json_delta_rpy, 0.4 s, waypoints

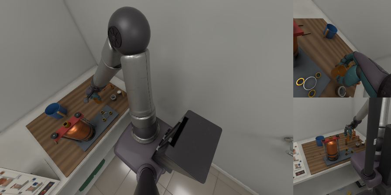R 477 13 933, 0 0 -100, 97 25 0, 32, tips 15 23 124, 24 69 126, 6 70 125, -11 43 56, -22 42 51. Base. Camera -19 98 1547, 30 -42 -86, -81 -58 0

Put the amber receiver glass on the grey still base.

{"arm": {"position": {"x": -70.1, "y": 40.0, "z": -73.9}, "rotation": {"roll": 0.5, "pitch": 0.3, "yaw": 14.3}, "grip": 0.19, "thumb": {"thumb_x": 1.7, "thumb_y": 22.7, "thumb_z": -5.9}, "index": {"index_x": -1.7, "index_y": -12.0, "index_z": -3.0}, "middle": {"middle_x": 0.6, "middle_y": -10.8, "middle_z": -3.8}, "ring": {"ring_x": -0.2, "ring_y": 0.2, "ring_z": -0.2}, "little": {"little_x": 0.3, "little_y": 0.0, "little_z": -0.1}}, "base": {"forward": -0.1, "left": 0.0, "turn_left": 0.0}}
